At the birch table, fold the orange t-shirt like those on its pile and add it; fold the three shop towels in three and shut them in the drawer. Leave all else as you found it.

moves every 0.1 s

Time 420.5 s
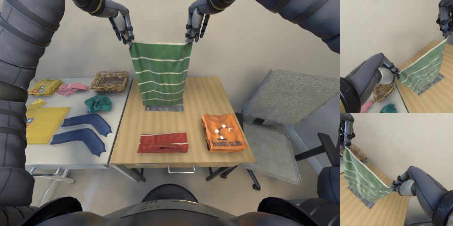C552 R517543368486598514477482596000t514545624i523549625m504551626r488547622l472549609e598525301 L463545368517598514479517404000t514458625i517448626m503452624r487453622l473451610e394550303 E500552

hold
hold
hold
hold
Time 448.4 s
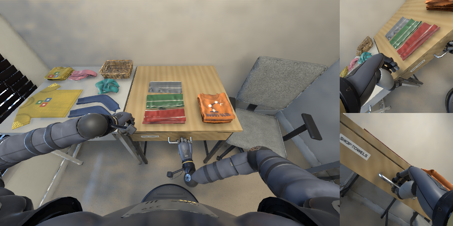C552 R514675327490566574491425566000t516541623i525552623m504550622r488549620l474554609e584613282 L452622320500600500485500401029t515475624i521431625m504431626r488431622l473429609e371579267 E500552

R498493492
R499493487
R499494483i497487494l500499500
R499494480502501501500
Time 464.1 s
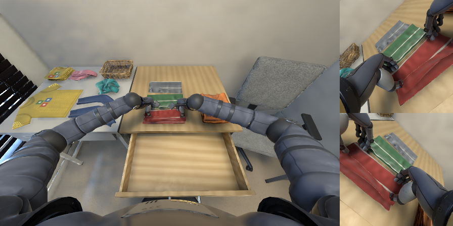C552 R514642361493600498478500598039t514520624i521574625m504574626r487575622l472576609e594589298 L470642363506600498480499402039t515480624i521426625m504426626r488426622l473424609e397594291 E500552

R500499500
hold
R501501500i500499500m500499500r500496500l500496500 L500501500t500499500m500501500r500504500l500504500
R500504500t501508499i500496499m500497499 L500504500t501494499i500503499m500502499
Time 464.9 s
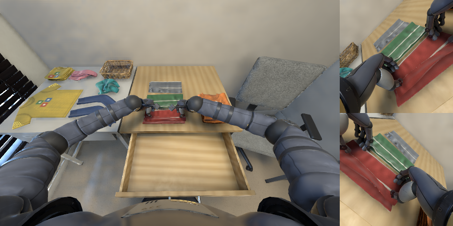C552 R515645361493600498478500597020t516533622i521567625m504569625r487571622l472573609e594590298 L470645363507600499480500402032t515475624i521428625m504429625r488430622l472428609e398596290 E500552

R500506500t499494501i500501500m500499500 L500506500t500491498i500505499m500503499
R500503500 L500503500t500499500i500501500m500500501r500502500l500503500
Rt500496501 L500501500t500495499i500503500m500501500r500504500l500504500
Lt499506502i500499501r500499500l500499500
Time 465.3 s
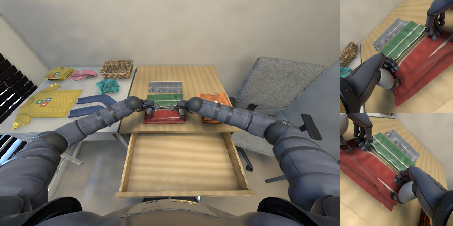C552 R515647361493600498478500597031t515524624i521570625m504570625r487571622l472572609e594591297 L470647363507600499480500402025t515471623i521431625m504430625r488432622l472430609e398596290 E500552

hold
Lt500505501
hold
R500501500 L500501500
R500502500 L500503500
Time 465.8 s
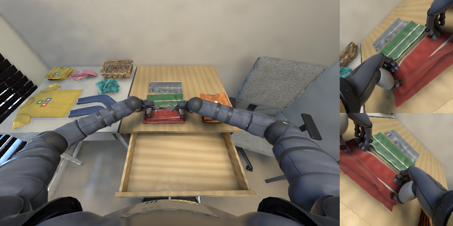C552 R515647361493600498478500598031t515524624i521570625m504570625r487571622l472572609e594591297 L470647363507600499480500402031t515476624i521430626m504430625r488429622l472427609e398596290 E500552

R499503500 L501504500
L501503500
R500502500 L500503499
R500503500 L500503499m500500501
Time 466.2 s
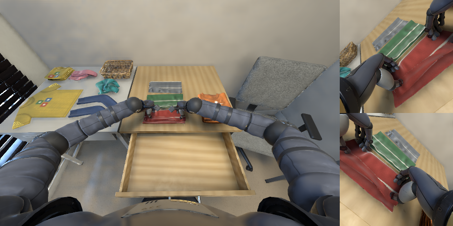C552 R515648361493600498478500597031t515524624i521570625m504570625r487571622l472572609e593591297 L470648363507600499480501402031t515476624i521431626m504430625r488429622l472427609e398596290 E500552

R500503500 L500504500
R500504500 Lr500500499
Rt501500500
Li501499499m500499500
hold
Rm500501501 Lr500500501
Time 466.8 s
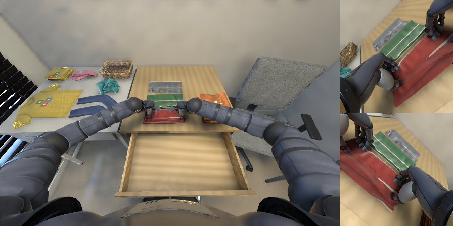C552 R514648361493600499478500597031t514524624i521570625m504570625r487571622l472572609e593592298 L470648363507600500480501402031t515476624i522430625m504430625r488429621l472427609e398596290 E500552

Lm500499501
Li500500501
hold
R500503499t502490500i500509500m501511500r500509500l500509500 L500504499t500510500i499491501m500488501r500490500l500492500
R501504497t502479500i500517501m501521500r500516500l501514500 L500504497t501520500i499481500m500478500r500483500l501486501
R501504497t502477499i500515500m501523499r500513500 L499504496t501523499i499480499m500476499r500481499
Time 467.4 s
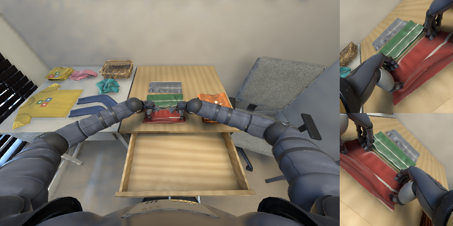C552 R515648361493600499478500597051t516516624i521582626m505581625r487582622l473584610e593592297 L471648363507600500480501402054t515487625i521417626m504419625r488418622l472415610e398596290 E500552

R501503496t501479499m500520499r500511499 L498504497t501519498i500484498m500480499r500483498
R501504496t500483499m500513499r500505499l500502500 L498503497t500513498i500497499m500487499r500493499l500497499
R501504496t500489499m499508500r500502500l500502500 L499502496t499503500i500502500m500496500r500504500l499499499
R502503496t499505501i500496500m499500501r500495500l500498500 L499502496t499487501i500508501m500507501r500509501l499501499
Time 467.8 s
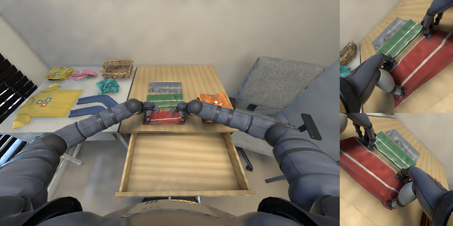C552 R515648359493600499478500597076t516499624i521587625m505594624r487588621l473588609e594592296 L470648361507600499480500402077t516499623i521411625m504403624r488411621l473414610e397597289 E500552

R502503496t499520500i500490500m499493501 L499503496t499477501i500511501m500511501l499501499
R502503496t501535497i500484499m500488500 L498503496t500475499i500511500m500511500l499499499
R502504496t502537494i500483498m500486500r500497500l499499500 L498504497i500509500m500508500r500504500l499499498
Rt501523495i500486498m500486500r500492500l499493500 L499504498i500506500m500508500r500507500l499503498
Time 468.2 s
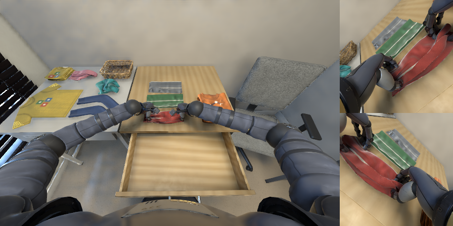C552 R515648358493600499478499597025t517536621i521569624m505584624r487582621l472584610e595592296 L470648359507600499480500402042t516476623i521422625m504417625r488417621l473417611e396597288 E500552

R501504499t500505499i500493499m500487500r500488500l500488500 Lt500496500i500505500m500507500r500510500l500507498
Rt499494502i500497500m500489500r500488500l500487499 Lt499500500m500506500r500509500l500507499
Rt499491503i500500501r500491500l500491500 L499503500500499500500t500501501m500504500r500507500l500506500
R501504499t499492503m499496501r500494500l500495500 Lt500502501i500502500m500503500
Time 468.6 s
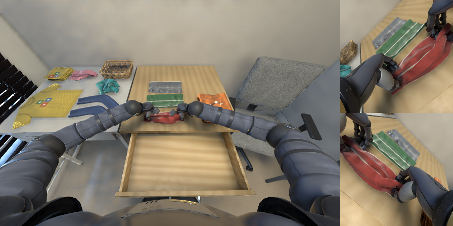C552 R515648357493600499478499597021t516533622i521564624m505573624r487568621l472570609e595593296 L470648359507600499481501402036t516475623i521426625m504423625r488428621l472426609e396597288 E500552

Rt499494502i500501501r500496500l500497500 Lt500502501r500503500l500503500
Rt499496501r500497500l500497500 Lm500502500r500503500l500502500
Rt500497501m500498501r500497500 Lm500502500l500502500
hold
Li500501500r500501500l500501500
Rt500499500l500499500 Lr500501500l500501500
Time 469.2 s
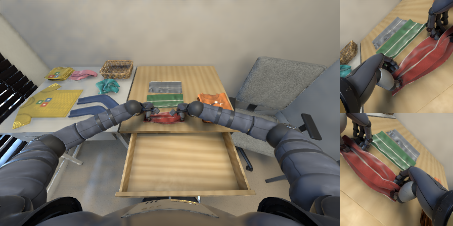C552 R515648357493600499478499597026t516527624i521565625m504572625r487563621l472566609e595592296 L470648359507600499481501402034t516475624i521427625m504425625r488431622l472429609e396597288 E500552

R500500501500500500500i500500501 L500500501m500501500
Lr500501500
Rr500499500 L500501500m500501500l500501500
Ri500499500m500499500l500499500 Li500501500m500501500r500501500
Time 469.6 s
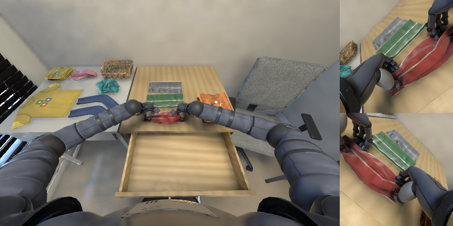C552 R515648357493600500477499597026t515526624i521565625m504571625r487563621l472565609e595592295 L470648359507600499481501402034t516476624i521428625m504426625r488432622l472430609e396597288 E500552

hold
Rr500499500
R500501500m500499500 Lm500501500
R500502499t500498500i500502500m500501500r500503501l500502501 L499502500t499503500i500498500m500499500r500498500l500498501
R501504498499500500500t500490501i500512501m500509501r500513501l500511502 L499503499t499510501i500492501m500493501r500490501l500492501
R501505498t500481501i500521501m500516501r500522501l499519501 L499504499t499517500i500485500m500487500r500483501l501485501
